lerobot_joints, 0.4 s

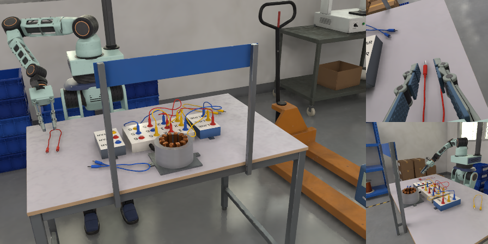R joints 115 87 59 132 30 -20 49, 428 -248 899, 78 5 -62, 7 -100 0, 30. Torso joints 452. Base. Camera 1983 -203 1546, -86 31 -41, 35 94 -3
{"j1.pos": 115.4, "j2.pos": 87.1, "j3.pos": 59.4, "j4.pos": 131.8, "j5.pos": 30.3, "j6.pos": -19.5, "j7.pos": 48.7, "grip.pos": 22, "t1.pos": 451.7, "forward.pos": 0.0, "left.pos": 0.0, "turn_left.pos": 0.0}

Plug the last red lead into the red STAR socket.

{"j1.pos": 123.0, "j2.pos": 103.7, "j3.pos": 56.6, "j4.pos": 131.7, "j5.pos": 13.4, "j6.pos": -30.3, "j7.pos": 53.4, "grip.pos": 22, "t1.pos": 451.8, "forward.pos": -0.1, "left.pos": 0.0, "turn_left.pos": 0.0}
